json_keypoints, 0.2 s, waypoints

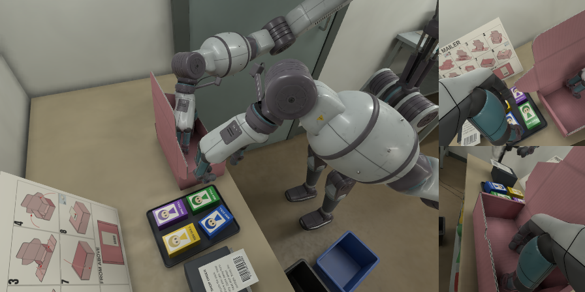R 794 -12 835, 0 2 -100, 47 88 2, 56, tips 21 20 153, 30 96 155, 6 96 155. L 754 232 1001, -12 -15 -98, -98 -15 14, 44, tips 21 -26 153, 30 -91 154, 6 -91 154. Base. Camera 892 565 1474, -24 -62 -75, -96 28 7
{"right": {"points": [793.3, -13.8, 954.5, 776.1, -45.4, 834.0, 811.3, 21.5, 835.1], "thumb": [21.0, 20.1, 153.4], "index": [30.1, 95.9, 154.5], "middle": [5.5, 96.3, 154.5]}, "left": {"points": [768.8, 249.8, 1119.0, 722.6, 227.5, 1005.8, 785.7, 237.1, 996.6], "thumb": [21.4, -25.7, 153.2], "index": [30.1, -90.5, 154.4], "middle": [5.9, -90.7, 154.4]}, "base": [0.0, 0.0, 0.000]}

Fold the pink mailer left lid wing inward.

{"right": {"points": [793.0, -13.2, 935.3, 776.4, -44.3, 814.5, 811.3, 22.9, 816.1], "thumb": [21.1, 20.5, 153.4], "index": [30.1, 96.0, 154.5], "middle": [5.6, 95.8, 154.5]}, "left": {"points": [778.1, 279.9, 1119.8, 741.5, 229.5, 1011.8, 808.3, 239.1, 1006.0], "thumb": [21.5, -23.8, 153.3], "index": [30.1, -92.3, 154.4], "middle": [5.9, -92.5, 154.4]}, "base": [0.2, 0.0, 0.000]}
